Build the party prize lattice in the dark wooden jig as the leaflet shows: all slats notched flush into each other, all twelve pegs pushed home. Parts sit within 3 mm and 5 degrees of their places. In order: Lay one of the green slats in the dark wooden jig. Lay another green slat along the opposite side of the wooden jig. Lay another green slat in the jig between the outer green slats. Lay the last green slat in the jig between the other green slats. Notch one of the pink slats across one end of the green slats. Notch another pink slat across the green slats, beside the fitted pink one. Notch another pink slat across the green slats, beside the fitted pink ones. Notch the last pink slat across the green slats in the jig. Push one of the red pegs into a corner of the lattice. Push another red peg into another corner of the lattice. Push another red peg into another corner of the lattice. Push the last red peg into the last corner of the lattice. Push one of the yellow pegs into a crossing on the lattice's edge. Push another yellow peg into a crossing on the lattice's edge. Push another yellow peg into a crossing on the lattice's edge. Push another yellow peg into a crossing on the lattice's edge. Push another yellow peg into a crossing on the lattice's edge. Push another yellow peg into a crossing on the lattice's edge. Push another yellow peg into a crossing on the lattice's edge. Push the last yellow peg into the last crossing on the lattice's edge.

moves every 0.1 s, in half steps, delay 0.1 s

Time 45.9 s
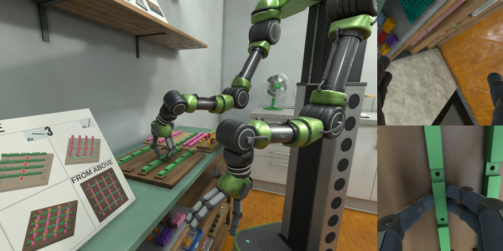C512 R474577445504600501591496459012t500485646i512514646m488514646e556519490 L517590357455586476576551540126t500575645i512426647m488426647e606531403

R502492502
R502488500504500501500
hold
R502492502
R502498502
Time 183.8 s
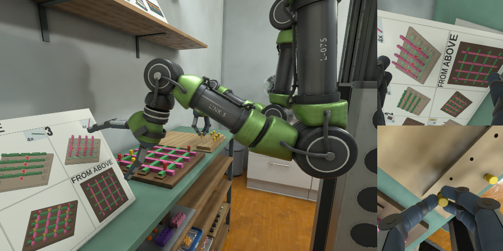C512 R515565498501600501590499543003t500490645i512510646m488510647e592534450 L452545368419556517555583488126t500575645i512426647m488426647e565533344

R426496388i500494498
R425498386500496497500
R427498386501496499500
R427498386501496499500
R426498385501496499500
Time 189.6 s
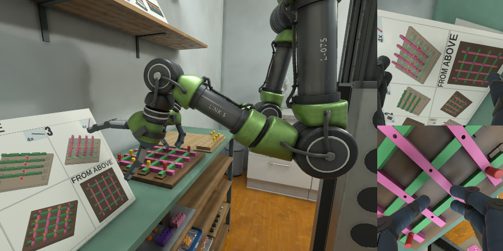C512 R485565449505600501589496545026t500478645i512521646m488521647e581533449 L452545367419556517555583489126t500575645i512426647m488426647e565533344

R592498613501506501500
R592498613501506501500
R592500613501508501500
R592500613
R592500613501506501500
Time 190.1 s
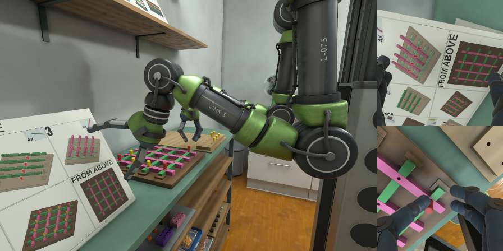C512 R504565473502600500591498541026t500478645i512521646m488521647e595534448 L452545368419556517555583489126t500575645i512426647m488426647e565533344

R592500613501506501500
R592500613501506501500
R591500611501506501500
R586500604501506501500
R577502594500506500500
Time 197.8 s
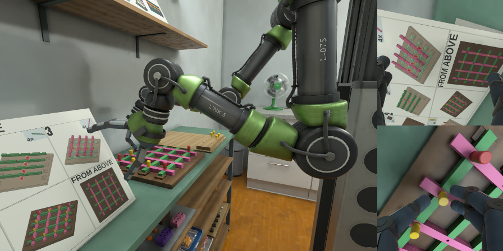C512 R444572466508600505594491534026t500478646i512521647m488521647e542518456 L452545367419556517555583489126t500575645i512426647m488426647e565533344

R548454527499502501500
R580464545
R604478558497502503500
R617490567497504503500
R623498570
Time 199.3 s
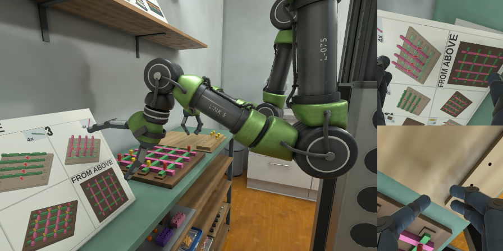C512 R507565503502600501596497528026t500478646i512521647m488521647e585534455 L452545368419556517555583488126t500575645i512426647m488426647e565533344

R621500569
R620498567499502501500
R611500562499502501500
R598504556
R577512543500502500500
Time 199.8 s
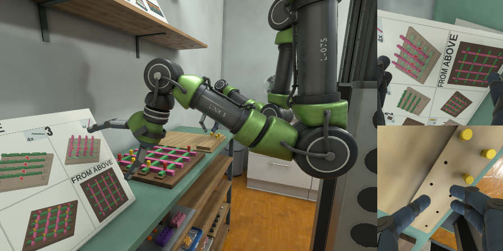C512 R531565517500600500596500526026t500478646i512521647m488521647e592534452 L452545368419556517555583488126t500575645i512426647m488426647e565533344

R552522528
R528522514
R513514506
hold
R503502500
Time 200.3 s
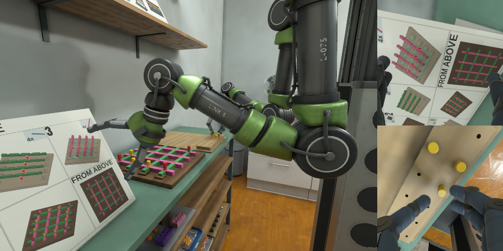C512 R540568522500600500597500526026t500478646i512521647m488521647e593534452 L452545368419556517555583488126t500575645i512426647m488426647e565533344

hold
hold
R501514499t500505500i500496500m500495500
R503528497i500495500m500494500
R503534497t500505500i500495500m500494500
R503530497t500506500i500495500m500494500
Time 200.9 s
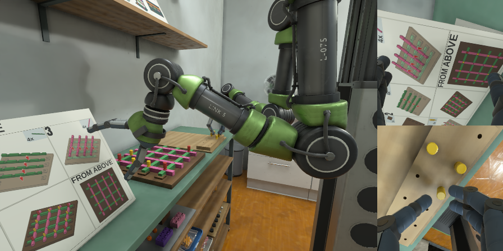C512 R540571523500600500597500525020t500481646i512519647m488518647e593534451 L452545368419556517555583488126t500575645i512426647m488426647e565533344

R501520499t500505500i500495500m500494500
R501510499t500506500i500495500m500494500
Rt500506500i500495500m500494500
R501496499t500506500i500495500m500494500
R501482499t500500499i500494500m500493500
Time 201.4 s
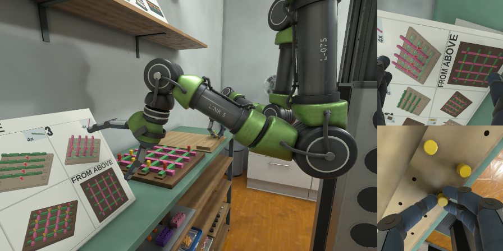C512 R540575522500600500597500526006t500488646i512512647m488511647e593534450 L452545368419556517555583488126t500575645i512426647m488426647e565533344

R501464496t500504498i500497499m500496498
R490444481t500507496i500495497m500495496
R477434457500498500500t500511495m500495496
R459448426501494499500t500510496i500495497
R445470400500492497500m500494498
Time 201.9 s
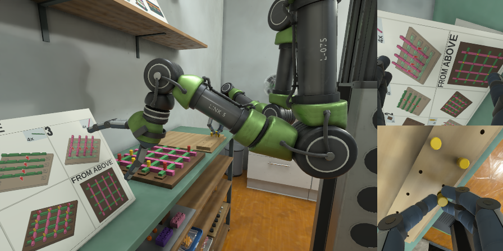C512 R538567520500600500597500526003t500490645i512510647m488508647e593534450 L452545368419556517555583488126t500575645i512426647m488426647e565533344

R434488385500490497500t500507498i500493498
R433496378500490497500
R431498376501490499500
R431500376501490499500
R431500376501490499500
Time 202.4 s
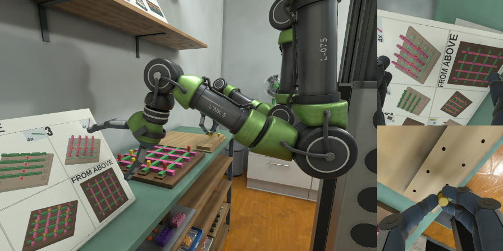C512 R525564497503600501595497532002t500490645i512511647m488509647e598534444 L452545368419556517555583488126t500575645i512426647m488426647e565533344

R431500376500490497500
R431498376500490497500
R430498375499490499500
R430498375500490500500
R431500376500490500500
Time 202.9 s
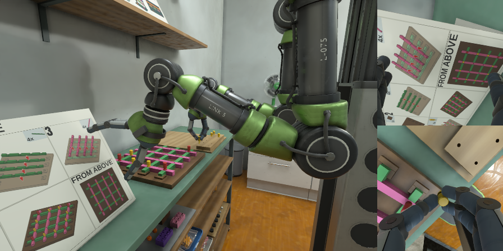C512 R510564472506600503592494539002t500490646i512511647m488509647e599534446 L452545368419556517555583488126t500575645i512426647m488426647e565533344

R430500378500490497500
R431498376500490497500
R430498378500490497500
R434498382499490499500
R442500394499492499500
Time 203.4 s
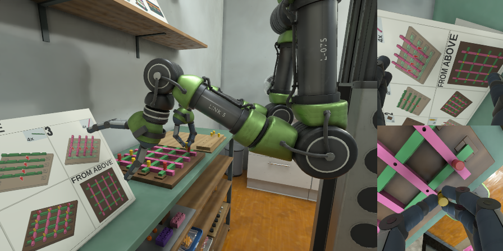C512 R496564447508600505589491545002t500490646i512511647m488509647e589534448 L452545368419557517555582488126t500575645i512426647m488426647e565533344

R451504411500494500500
R467512438500496500500
R481520464
R493518483
R498510493
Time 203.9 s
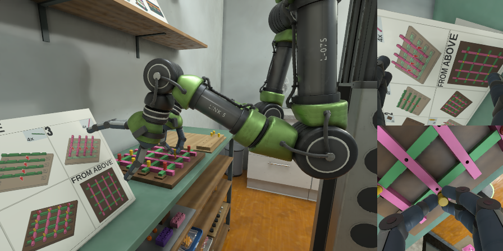C512 R486566430509599505587490549002t500490646i512511647m488509647e579533446 L452545367419557517555583489126t500575645i512426647m488426647e565533344

hold
hold
hold
R501500501500500503500
R501502501500500506500
R503504503502500507500
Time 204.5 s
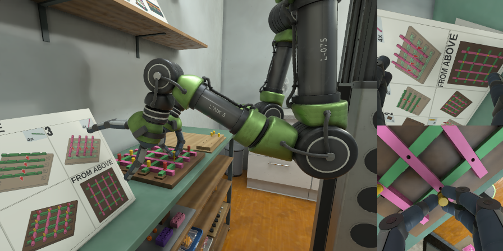C512 R485567429508600505587491549002t500490646i512511647m488509647e579533446 L452545367419556517555583489126t500575645i512426647m488426647e565533344

R503506503
R503506500
R501506499i500493497
R501508499
R501510501
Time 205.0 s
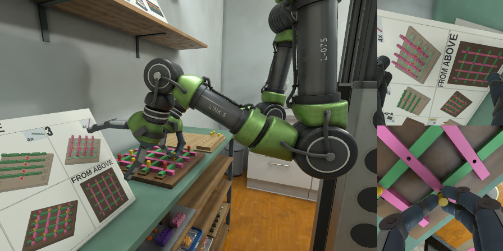C512 R486568429505600506587493549002t500490646i512511647m488509647e581533446 L452545367419556517555583489126t500575645i512426647m488426647e565533344

R501512501
R501514501t500505498i500495498m500496499
R503514500
R503514500
R503512500i500494497
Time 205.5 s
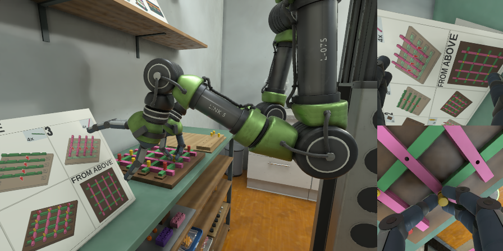C512 R485571429505600506587493549003t500490646i512511647m488509647e581533446 L452545367419556517555583489126t500575645i512426647m488426647e565533344

hold
hold
hold
hold
Rt500503499i500497499m500498499
Rt500499500i500500501m500499500
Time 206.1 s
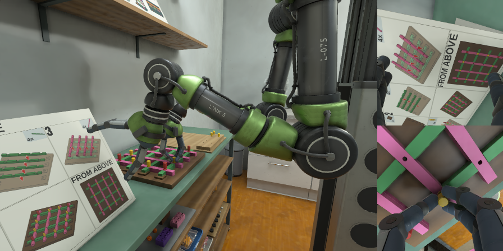C512 R486573429505600506587493549003t500490646i512511646m488509647e582534446 L452545367419556517555583489126t500575645i512426647m488426647e565533344

Rt500498500i500502500m500502500
Rt500497500i500503500m500503500
Rt500496500i500504499m500504500
Rt500493500i500508500m500510500
Rt500491500i500510500m500512500
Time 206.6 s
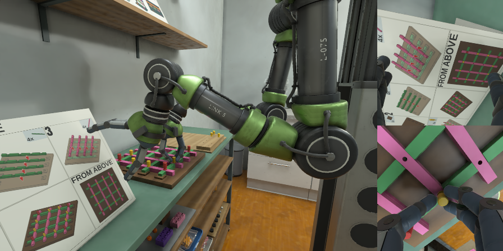C512 R486573429505600506587493549010t500486646i512514647m488512647e582534446 L452545367419556517555583489126t500575645i512426647m488426647e565533344

Ri500506500m500508499
hold
hold
R501488501
R501470501
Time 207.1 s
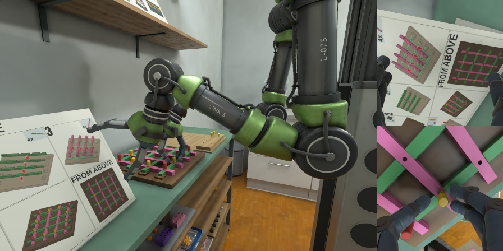C512 R486573429505600506587493549026t500478646i512521647m488521646e582534446 L452545367419556517555583489126t500575645i512426647m488426647e565533344

R509456516
R522454544499502501500
R537464579499504501500
R549480604499506501500
R556490617499506501500
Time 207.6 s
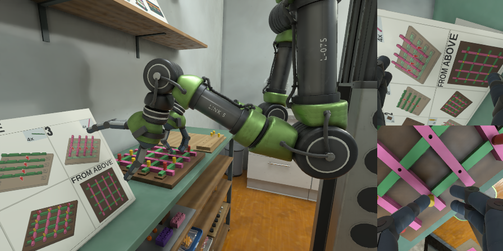C512 R489565437504600505588494548026t500478646i512521647m488521646e583534447 L452545367419556517555583489126t500575645i512426647m488426647e565533344

R559496623
R558498624499506501500
R558498624
R558500624499506501500
R558500624500506500500
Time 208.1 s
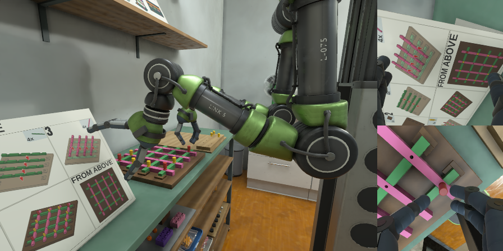C512 R500565463503600503590496544026t500478646i512521647m488521646e593534448 L452545367419556517555583489126t500575645i512426647m488426647e565533344

R559500623500506500500
R559498623501506501500
R558498624500506503500
R558500624499506501500
R558500624500506500500
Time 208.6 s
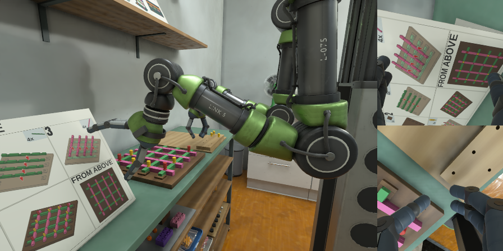C512 R512565489502600502591498540026t500478646i512521647m488521646e595534448 L452545368419556517555583489126t500575645i512426647m488426647e565533344

R558500624500506500500
R558498624500506500500
R558498624500506500500
R559498623500506500500
R556498620499506501500
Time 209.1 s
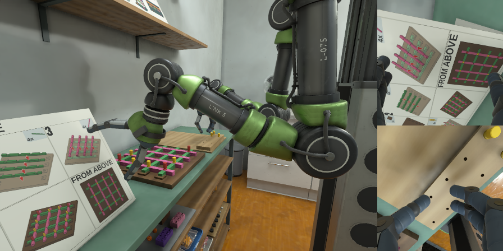C512 R524565515501600500593499536026t500478646i512521647m488521646e590534454 L452545368419556517555583488126t500575645i512426647m488426647e565533344

R553500612
R546504598501504501500
R538512574
R525520547
R513520525500502500500
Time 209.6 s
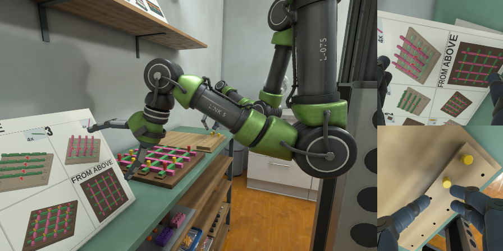C512 R533566536500600500594500534026t500478646i512521647m488521646e586532466 L452545368419556517555583488126t500575645i512426647m488426647e565533344

R506514511
R503506503
hold
hold
R500514497t500505500i500496500m500496500
R500526497t500506500i500495500
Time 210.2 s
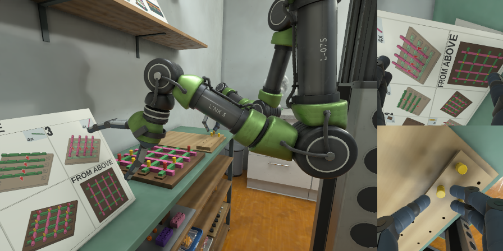C512 R534569538500600500594500533026t500478646i512521647m488521646e586532467 L452545368419556517555583488126t500575645i512426647m488426647e565533344

R503534497t500506500m500496500
R503530497t500506500i500495500m500495500
R503520497t500506500i500495500
R501510499t500506500i500495500m500496500
Rt500506500i500495500m500495500
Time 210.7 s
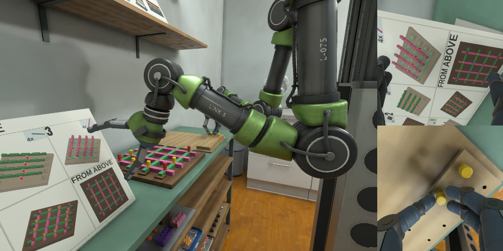C512 R534574538500600500594500533012t500486646i512515647m488515646e586532466 L452545368419556517555583488126t500575645i512426647m488426647e565533344

R501496499t500506500i500495500
R501482499t500501499i500499500m500495500
R500462497t500503498i500498499m500499499
R497434489t500506497i500495498m500497499
R489418474t500510496i500493497m500496498
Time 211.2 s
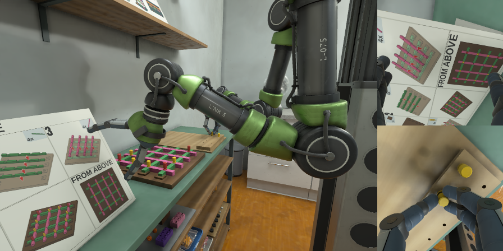C512 R534573538500600500594500533005t500489646i512512647m488511647e586532466 L452545368419556517555583488126t500575645i512426647m488426647e565533344

R474430439501500499500m500495498
R460454407t500508497i500493497
R450478382501500496500
R445490373
R444496371500500497500
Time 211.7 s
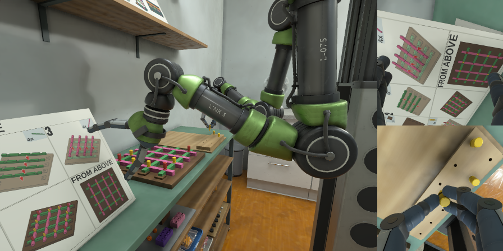C512 R528561525501600501594499533002t500492645i512512647m488511646e587533461 L452545368419556517555583488126t500575645i512426647m488426647e565533344

R444498371500500497500
R445500373500500497500
R445500373500500497500
R445500370501500499500
R444498371501500499500
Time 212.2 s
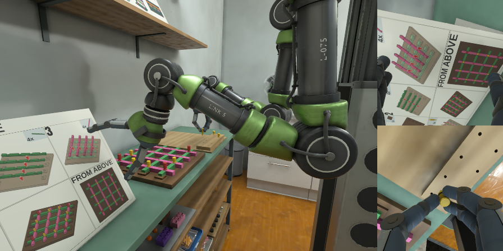C512 R516561499505600502594495533002t500492645i512512647m488511646e591534451 L452545368419556517555583488126t500575645i512426647m488426647e565533344

R445498370
R444498371500500497500
R445500373
R445500373500500497500
R445500375
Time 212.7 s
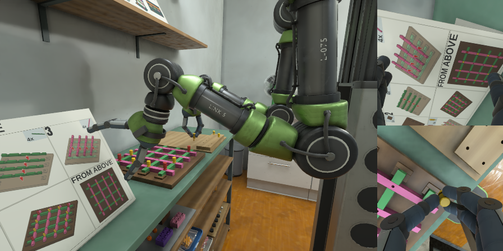C512 R504561472507600503594492533002t500492645i512512647m488511646e593534449 L452545368419556517555583488126t500575645i512426647m488426647e565533344

R447502380500500497500
R455512395
R464524417
R479532446
R490534472
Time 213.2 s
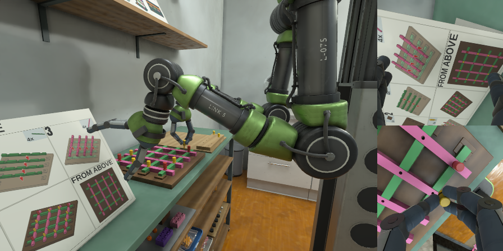C512 R494562449509600504594490533002t500492645i512512647m488511646e586534448 L452545367419557517555583489126t500575645i512426647m488426647e565533344

R498526490
hold
hold
hold
hold
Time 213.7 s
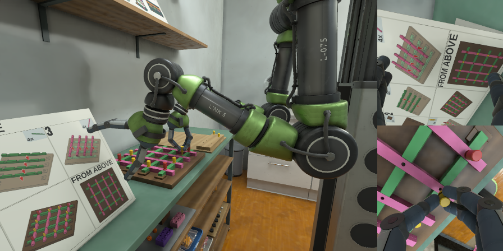C512 R492567445509600503594491533002t500492645i512512647m488511646e587534448 L452545367419556517555583489126t500575645i512426647m488426647e565533344

hold
R501502499503500497500
R500506497504500493500
R498508496
R499508499
R500508500
